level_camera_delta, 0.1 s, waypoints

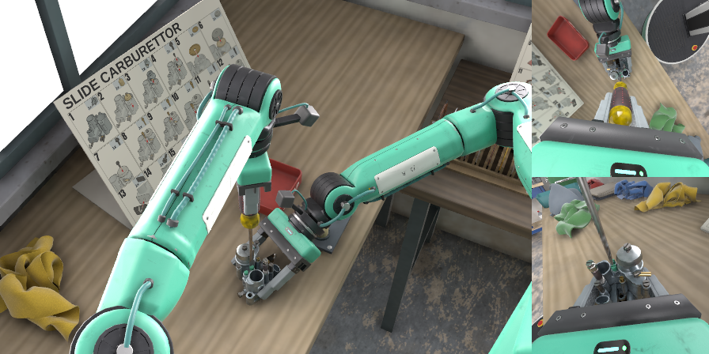R -33 1033 647, -72 47 -51, -58 1 82, 75. L -33 799 644, -2 100 0, 20 0 -98, 31. Base. Camera 1053, -1 76 65, 100 1 0

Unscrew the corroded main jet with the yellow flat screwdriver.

R500500500500500500490 L500501500500598500469 B500501500
